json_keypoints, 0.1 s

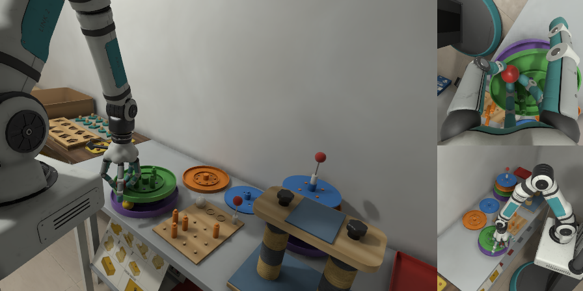R 411 76 93, -5 3 -100, 83 -55 -6, 31, tips 0 -24 146, 94 -30 143, 14 19 146, -13 19 146, -89 -29 145. Base. Camera -172 -459 583, 86 31 -40, 37 -92 9
{"arm": {"points": [417.1, 71.6, 213.0, 389.8, 89.8, 94.8, 432.2, 61.5, 91.7], "thumb": [0.0, -24.1, 146.3], "index": [93.9, -30.5, 143.5], "middle": [14.0, 19.1, 146.2], "ring": [-13.4, 18.6, 146.5], "little": [-89.5, -29.4, 144.7]}, "base": [0.0, 0.0, 0.000]}

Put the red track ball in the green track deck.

{"arm": {"points": [416.3, 71.6, 211.4, 388.6, 90.1, 93.2, 431.9, 61.2, 90.0], "thumb": [0.0, -24.8, 146.1], "index": [93.6, -30.3, 143.7], "middle": [14.0, 20.1, 146.2], "ring": [-13.3, 19.6, 146.4], "little": [-90.1, -29.7, 144.6]}}
